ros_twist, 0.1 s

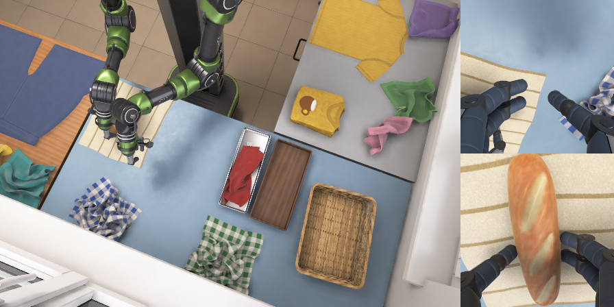R 459 -124 43, 0 0 -100, -100 4 0, 49, tips 0 -32 145, 12 35 147, -12 34 146. L 539 40 142, 9 0 -100, 98 21 8, 25, tips 0 22 145, 12 -20 147, -12 -20 147. Base. Camera 667 463 1268, -22 -7 -97, -35 94 1

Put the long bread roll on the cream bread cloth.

right_twist: {linear: {x: -0.014, y: -0.003, z: -0.035}, angular: {x: 0.00, y: 0.00, z: 0.00}}
right_gripper: {position: 0.035}
right_thumb: {thumb_x: 0.000, thumb_y: 0.000, thumb_z: 0.000}
right_index: {index_x: 0.000, index_y: 0.000, index_z: 0.000}
right_middle: {middle_x: 0.000, middle_y: 0.000, middle_z: 0.000}
left_twist: {linear: {x: 0.000, y: 0.000, z: 0.000}, angular: {x: 0.00, y: 0.00, z: 0.00}}
left_gripper: {position: 0.025}
left_thumb: {thumb_x: 0.000, thumb_y: 0.000, thumb_z: 0.000}
left_index: {index_x: 0.000, index_y: 0.000, index_z: 0.000}
left_middle: {middle_x: 0.000, middle_y: 0.000, middle_z: 0.000}
cmd_vel: {linear: {x: 0.000, y: 0.000}, angular: {z: 0.00}}
